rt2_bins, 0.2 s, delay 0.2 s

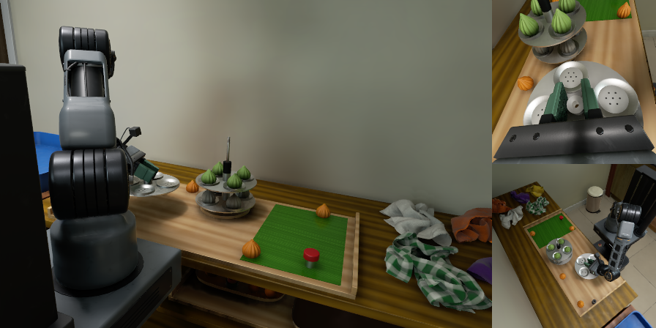R 445 155 123, 22 -85 -47, -97 -25 0, 24. Base. Camera -344 -404 466, 91 30 -30, 33 -94 7

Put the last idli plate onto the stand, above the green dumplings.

0 134 109 157 129 128 147 254 128 128 128
